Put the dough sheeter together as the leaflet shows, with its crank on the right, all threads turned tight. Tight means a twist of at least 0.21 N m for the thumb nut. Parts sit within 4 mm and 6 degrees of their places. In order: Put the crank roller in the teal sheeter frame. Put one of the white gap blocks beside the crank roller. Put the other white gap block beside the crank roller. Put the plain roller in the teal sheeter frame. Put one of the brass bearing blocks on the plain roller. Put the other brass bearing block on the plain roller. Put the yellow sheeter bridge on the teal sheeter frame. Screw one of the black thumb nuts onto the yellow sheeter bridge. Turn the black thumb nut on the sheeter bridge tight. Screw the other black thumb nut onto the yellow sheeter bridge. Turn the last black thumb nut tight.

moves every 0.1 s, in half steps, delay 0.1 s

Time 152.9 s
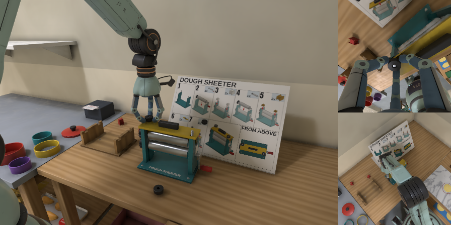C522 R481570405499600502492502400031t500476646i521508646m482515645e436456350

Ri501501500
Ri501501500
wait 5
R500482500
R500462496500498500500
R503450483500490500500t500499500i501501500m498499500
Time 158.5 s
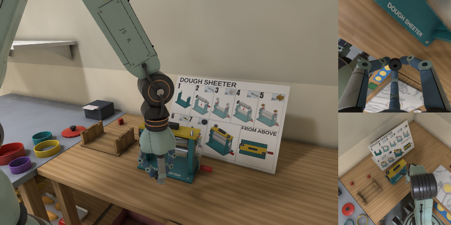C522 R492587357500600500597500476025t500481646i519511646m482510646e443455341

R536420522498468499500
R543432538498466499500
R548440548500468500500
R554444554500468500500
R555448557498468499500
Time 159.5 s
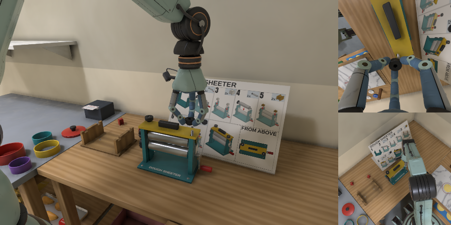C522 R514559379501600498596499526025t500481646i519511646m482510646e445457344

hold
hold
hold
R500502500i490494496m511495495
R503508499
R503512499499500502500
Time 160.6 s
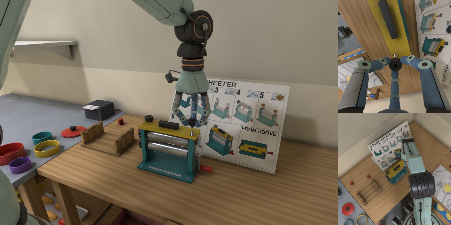C522 R515562379501600498596499527025t500481646i519511646m482511646e447458345

R500512500
R500510500
R500510500
R500512500
R500512500
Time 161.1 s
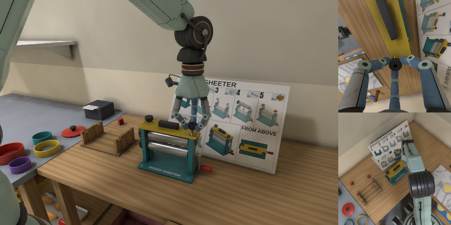C522 R516565379501600498596499527025t500481646i519511646m482511646e449459345

R500512500
R500510500
R500510500
R500512500
R500510500
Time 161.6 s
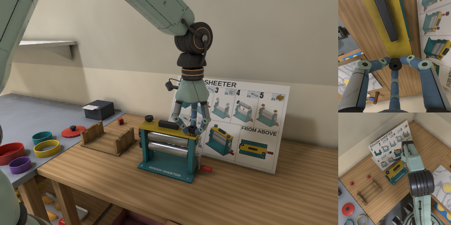C522 R516568379501600498596499527025t500481646i519511646m482511646e450460346

R500500500
hold
hold
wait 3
R500500500500544500500
R502500501500586500500t500511495i484492492m516491491
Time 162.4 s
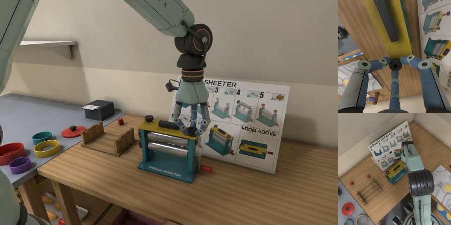C522 R516568379501600499596499527025t500481646i519511646m482511646e450460346

R502500501501602498500t500513494i482491491m517489490
R502500501501602498500i481492491
R500500500501604498500
R503500499501606498500m518489490
R501500498501604498500
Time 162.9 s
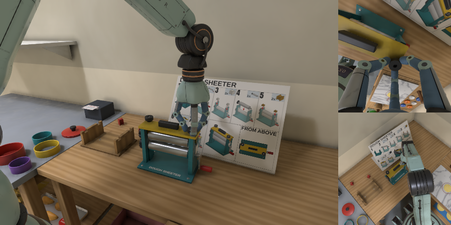C522 R516568379501600498575498434024t500481646i518511646m483510646e450460346

R501500498501602498500
R501500498499604497500
R503500499499604497500t500510496i486494494m513492493
R501500498501604498500t500504499i495498498m505497498
R502500497501604498500t500499500i501500500m499501500
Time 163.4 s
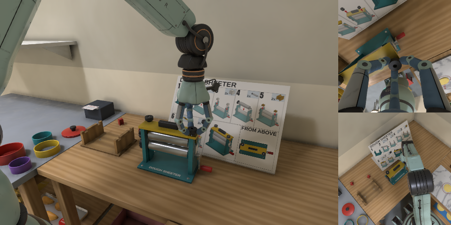C522 R516568379501600498488498401025t500481646i518511646m482510646e450460346

R502500497501604498500t500497500i503502500m498502500
R501500498499590497500t500496500i504503500m497503500
R500500500498514499500m497501500
R501500503499434502500i501501500
R500502500499396502500t500498500i501500500
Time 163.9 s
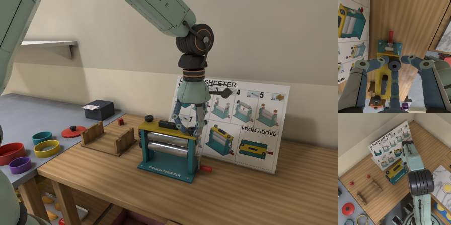C522 R516568379501600498441499419034t500476647i522513646m478513646e450460346

R500500500499390502500m499501500
R500500500499388502500t500498499
R500500500499388502500
R500500500499388502500t500499500
R500500500499388502500
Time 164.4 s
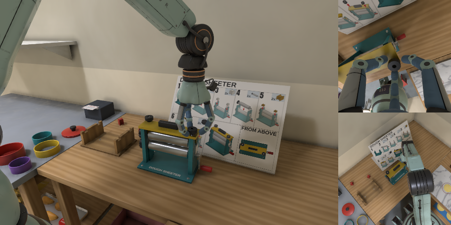C522 R516568379501600498539498408037t500473646i523513646m477513646e450460346

R500500500498388503500
R500500500498388503500
R500500500499388502500
R500500500499390502500
R500500500499390502500
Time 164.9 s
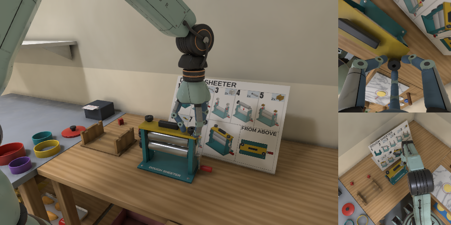C522 R516568379501600498599498488037t500473647i523513646m477513646e450460346

R500500500498390503500
R500500500498388503500
R500500500499388502500
R500500500499388502500
R500500500499390502500
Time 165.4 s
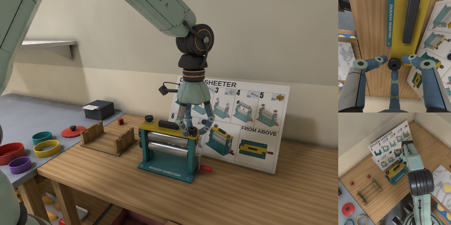C522 R516568379501600498568501574037t500473647i523513646m477513646e450460346

R500500500499390502500
R500500500499388502500
R500500500498390503500
R500500500498388503500
R500500500499388502500
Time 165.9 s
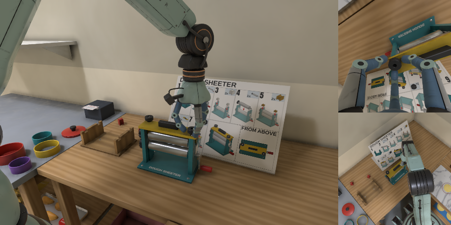C522 R516568379501600498461502592037t500473647i523513646m477513646e451460346

R500500500499388502500
R500500500499388502500
R500500500499390502500t500505500i497498500m504498500
R500500500499390502500
R500500500499396502500t500505500m504498500
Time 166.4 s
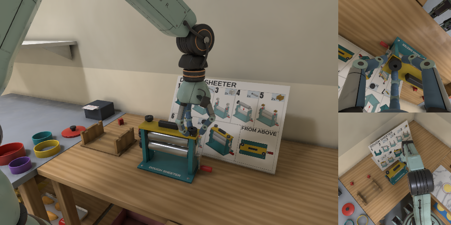C522 R516568379501600498401501512034t500475647i522512646m479513646e450460346

R500500500500436500500t500505500i497498500m504497500
R500500500500476500500i497498500m504497500
Ri499500500m499500500
Rt500507497i492496497m509495496
R500500500500508500500t500513494i484491492m517491491
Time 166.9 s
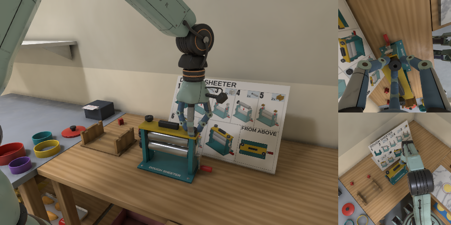C522 R516568379501600498404500473027t500480647i519511647m480511647e450460346

R500500500500546500500t500510495i488493494m514493493
R500500500501588498500t500508496i490494495m512494494
R500500500501608498500m511494495
R498500499501612498500t500509496i488494494m512492494
R500500500501610498500t500511495i485493493m514491493
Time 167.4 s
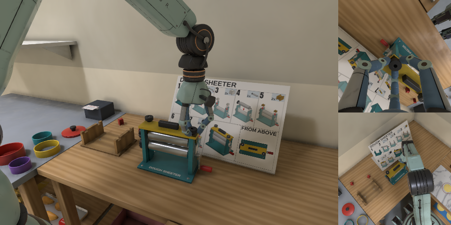C522 R516569379501600498407501537025t500481646i519510646m482511646e451460346

R500500500501612498500t500513494i483492491m516490491
R500500500501610498500
R500500500501612498500
R500498500501612498500
R500498500499612497500
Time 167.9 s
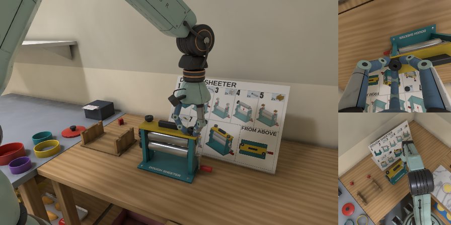C522 R516569379500600498486502599024t500481646i519509646m483510646e450460346

R502500501499612497500
R502500501502612497500
R502498501502610497500
R502498501501610498500t500514493i482493491m516490491
R502500501501612498500
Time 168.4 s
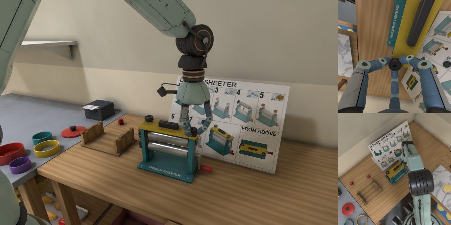C522 R516569379501600498579501562024t500480646i519509646m483510646e450460346

R502500501502612497500
R502498501502612497500t500515493m517490491
R502498501501610498500i482492491m518490490
R502498501501610498500
R503498499499612497500
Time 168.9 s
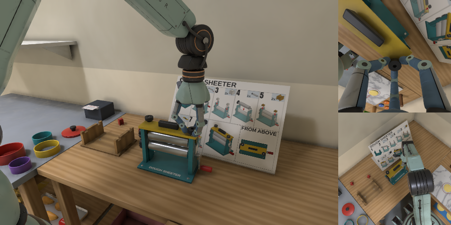C522 R516569379500600498593499463024t500481646i518510645m482510646e450460346

R503498499499612497500
R503500499502610497500
R503500499502612497500
R501498498501612498500t500511495i486494494m514492493
R501498498501612498500t500504498i495498498m505497498
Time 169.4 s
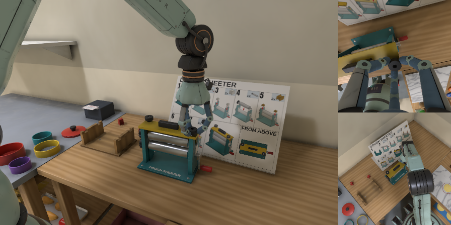C522 R516569379501600499515499401024t500481646i518510645m482510646e450460346

R501500498499612497500t500499500i501500500m499501500
R500500500499612497500t500497500i503501500m497502500
R500500500501596498500t500496500i504502500m496502500
R500500500500518500500
R500500500499434502500t500497500i501502500m498501500
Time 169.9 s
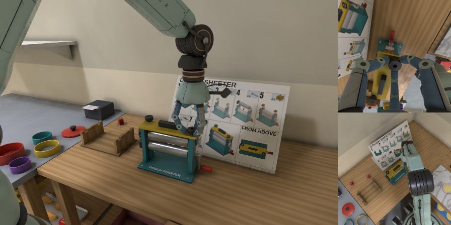C522 R516569379501600498430500428032t500477646i522511646m478512646e450460346

R500500500499396502500t500498500i501501500m499501500
R500500500499388502500t500498500i501501500
R500500500499388502500
R500500500499390502500m500501500
R500500500499388502500
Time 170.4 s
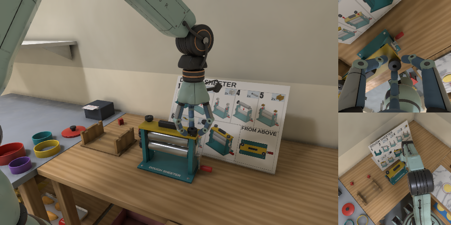C522 R516569379501600498519498402037t500474646i523513646m477513647e450460346

R500500500499388502500
R500500500498390503500
R500500500498388503500
R500500500499388502500
R500500500499390502500
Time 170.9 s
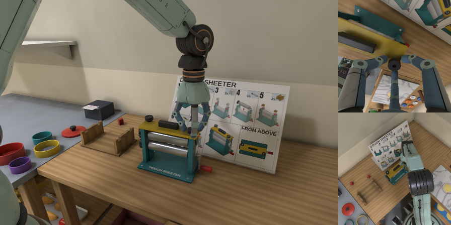C522 R516569379501600498591498458037t500473646i523513646m477513647e450460347

R500500500499388502500
R500500500499390502500
R500500500498388503500
R500500500498390503500i500501501
R500500500499390502500
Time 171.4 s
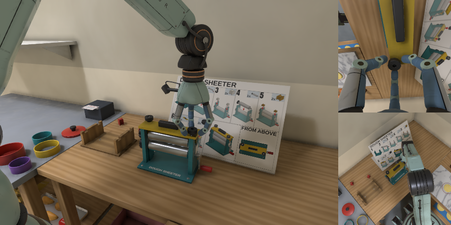C522 R516569379501600498582500558037t500473646i523513646m477513647e450460347

R500500500499388502500
R500500500499390502500
R500500500499388502500
R500500500499388502500
R500500500499390502500
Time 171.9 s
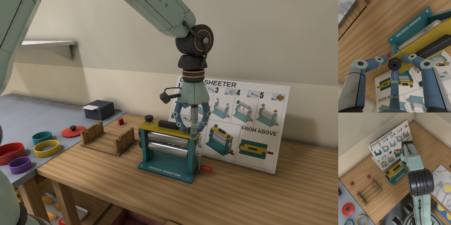C522 R516569379501600498481502598037t500473646i523514647m477513647e450460346

R500500500499388502500
R500500500499388502500
R500500500499388502500
R500500500499388502500t500504500i495497500m504497500
R500500500497390501500
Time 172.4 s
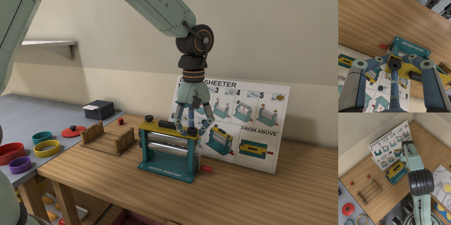C522 R516569379501600499405501532037t500474646i523514647m477513647e450460346

R500500500497396501500t500504500i495497499m504497500
R500500500499436502500t500504500i495497499m505498500
R500500500500476500500t500504501i499499500m504498500
Rt500503499i495496498m505498498
Rt500508496i487491493m513493493
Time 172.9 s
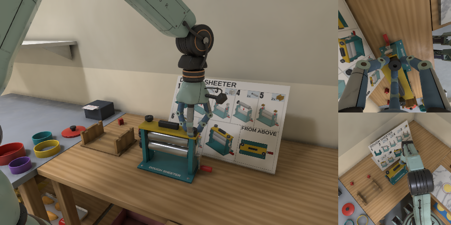C522 R516569379501600498404501473027t500479647i519512647m481510647e450460346

R500500500500508500500t500509495i486491492
R500500500500548500500t500507496i488492494m511494494
R500500500501588498500t500508496m512494494
R500498500501606498500t500510496i485492493m513493493
R501498498501610498500t500513494i481490490m517490491
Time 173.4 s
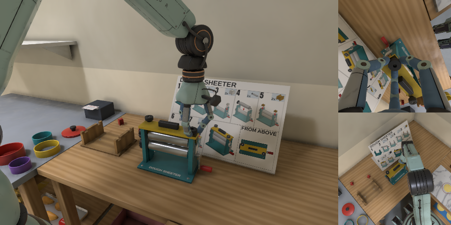C522 R516569379501600498401501517025t500479646i518510646m483510646e450460347

R501500498501612498500t500515493i478489488m519489489
R500498500501612498500t500516492i478488487m520488488
R500498500501610498500
R500498500502612497500t500515493
R500498500502612497500i479489488
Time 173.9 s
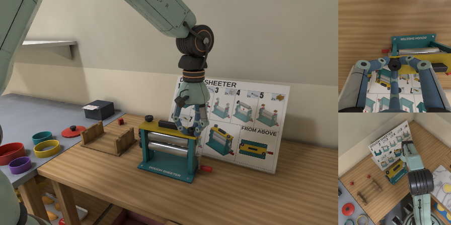C522 R516569379501600498465502594024t500480646i518510646m483510646e450460347

R500498500501612498500
R500498500501612498500
R500498500501612498500
R500498500501612498500
R500498500501610498500
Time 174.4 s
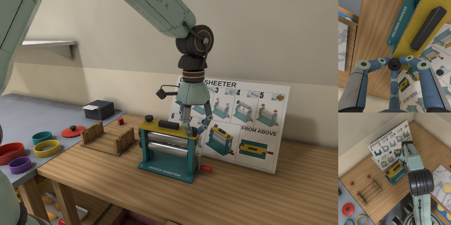C522 R516569379501600498564501577024t500480646i517510646m483509646e451460347

R500498500501612498500
R499498502501614498500
R499498502499612497500
R500498500499612497500
R500498500502610497500
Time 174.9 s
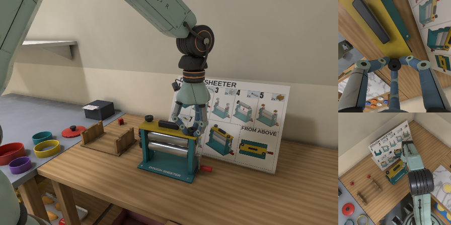C522 R516569379500600498600499493024t500480646i517510646m482509646e451460347

R499498502502612497500
R499498502501612498500
R502498501501610498500
R502498501499612497500
R500498500499612497500t500511495i484491492m515491492
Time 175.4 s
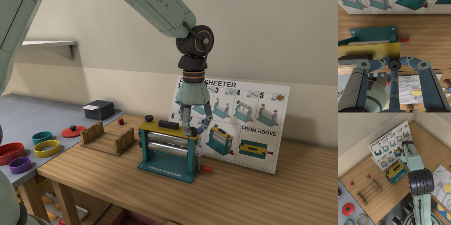C522 R516569379501600499535498406024t500480646i517511646m482509646e451460347

R500498500501612498500t500504499i494497498m506497498
R502498501501610498500t500499500i501500500m499501500
R502500501501612498500t500497500i502501500m497501500
R500500500501598498500t500496499i503502499m497502499
R498500499500520500500t500496500
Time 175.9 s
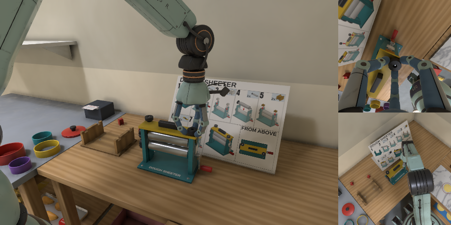C522 R516569379501600499437499422029t500478646i520511647m480512647e451460347

R499500502497434501500t500498500
R499500502497396501500i502501500m498501500
R500500500499388502500t500499501i502501501
R501500498501388503500t500498501
R500500500499388502500
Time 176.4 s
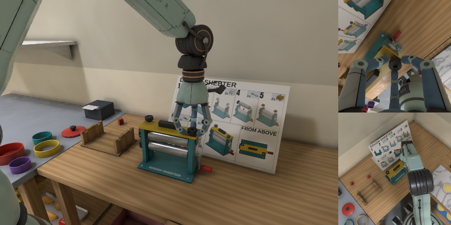C522 R516569379501600498487498401035t500475646i522513646m478513646e450460347

R500500500499390502500i501500500
R500500500499388502500
R500500500499388502500m499501501
R500500500499388502500
R500500500498390503500
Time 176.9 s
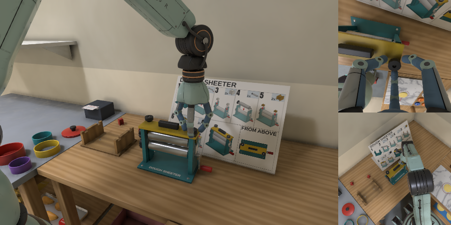C522 R516569379501600498586498448038t500473647i523514647m477513647e450460347

R500500500498388503500
R500500500499390502500
R500500500499388502500
R500500500499388502500
R500500500499388502500
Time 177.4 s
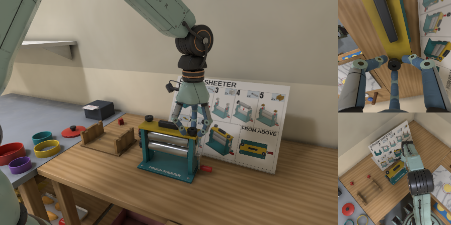C522 R516569379501600498587500549038t500473647i523514647m476514647e450460347

R500500500499390502500
R500500500498388503500
R500500500498388503500
R500500500499388502500
R500500500499390502500
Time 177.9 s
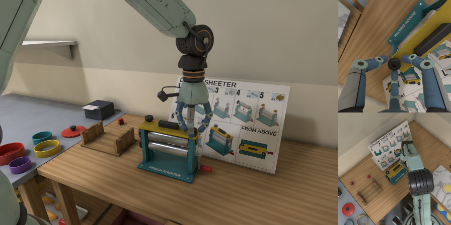C522 R516569379501600498501502600038t500473647i523514647m476514647e450460347

R500500500499390502500
R500500500499390502500
R500500500499388502500
R500500500499388502500
R500500500499388502500t500505500i496497500m505497500
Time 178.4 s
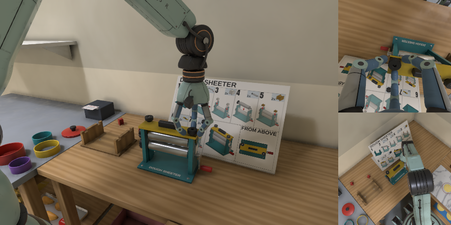C522 R516569379501600498414502552038t500473647i523514647m476514647e450460347

R500500500499388502500
R500500500499396502500t500505500i496497500m505497500
R500500500499434502500t500505500i495498500m505497499
Rt500503499i495497498m505497498
Rt500510495i487492493m514493493
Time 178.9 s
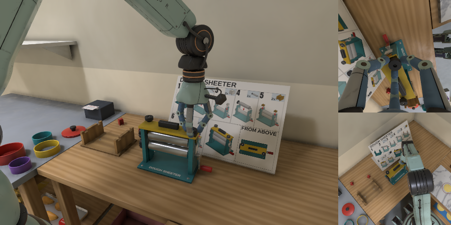C522 R516569379501600498404500473027t500479647i519512647m481510647e451460347

Rt500511494i485490491m515492491
R500500500501508498500t500509495i488492493m513493493
R500500500501546498500t500509496i487491493m514493493
R500498500501588498500t500511495i485491492m515492492
R500498500501608498500t500513494i483491491m517491491
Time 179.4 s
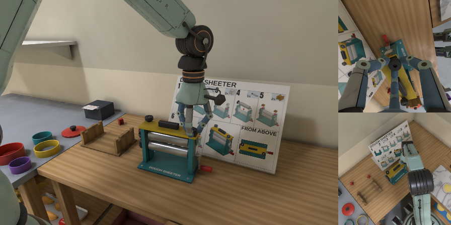C522 R516569379501600498400501497025t500480646i519510646m483510646e450460347

R500498500501610498500t500515493i480489489m519489489
R500498500501612498500t500517492i478488487m521488488
R500498500501612498500i477488487
R500498500501610498500
R498498499501612498500i478489487m520488488
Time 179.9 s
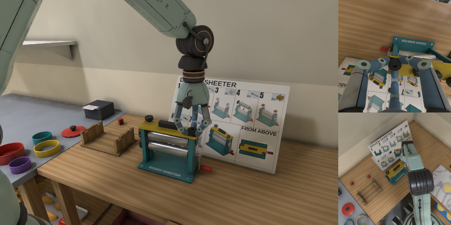C522 R516569379501600498447502585024t500480646i519509646m484510646e451460347

R498498499501612498500
R499498502501610498500
R499498502501612498500
R499498502501610498500i479489488m520489488
R499498502501610498500
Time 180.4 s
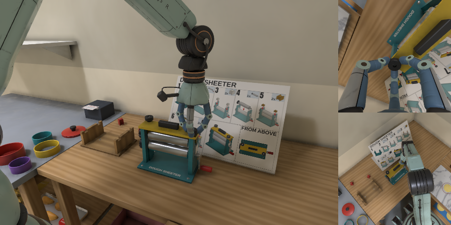C522 R516569379501600498547501588024t500480646i518510645m483509646e451460347

R499498502501612498500
R499498502501612498500
R499498502502612497500
R499498502500612496500
R501498503501610498500
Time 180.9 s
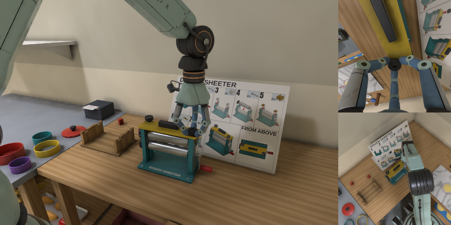C522 R516569379501600499599500514024t500480646i518510645m483509646e451460347

R501498503501610498500
R502498501501612498500t500516493i481488489
R502498501501612498500
R502498501502612497500
R502498501500612496500
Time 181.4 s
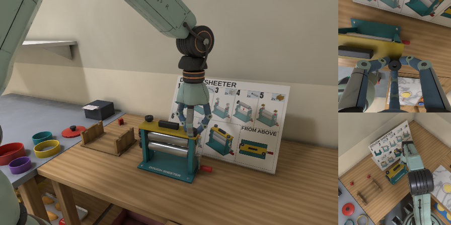C522 R516569379500600498554499416024t500480646i518510646m483510646e451460347

R502498501499612497500t500512495i485491493m515492492
R502500501501612498500t500504499i495497498m505497498
R502500501501610498500t500499500i501500500m499500500
R500500500501612498500t500497500i502501500m497501500
R500500500499598497500t500495500i503502500m496501500
